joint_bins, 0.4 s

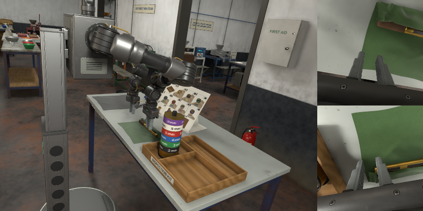R joints 74 16 -113 109 -69 -24 -1, 382 -121 87, 1 0 -100, -6 100 0, 24. L joints 76 15 -117 112 -66 -24 9, 367 120 87, 0 0 -100, 6 -100 0, 24. Torso joints 884. Base. Camera -175 -1183 654, 47 82 -34, 88 -45 12

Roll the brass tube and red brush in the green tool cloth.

128 129 129 120 130 132 119 56 128 128 129 120 130 132 120 56 128 128 128 128
